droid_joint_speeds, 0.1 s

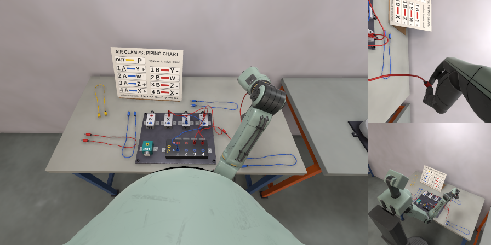R joints 35 23 123 21 -85 -69, 625 -302 310, 46 -60 -65, 85 50 14, 0, tips 22 42 128, 24 69 131, 8 54 76, -13 52 67. Torso joints 702. Base. Head 0 56. Camera 101 0 810, 56 0 -83, 0 -100 0

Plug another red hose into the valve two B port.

[-0.42, 0.15, 0.27, -1.27, -0.04, 0.62, 1.00, 0.000, 0.000, 0.000, 0.000, 0.000, 0.000, 0.000, 0.000, 0.000, 0.000, 0.000, 0.000, 0.000, 0.000, 0.000, 0.00, 0.00, 0.00]
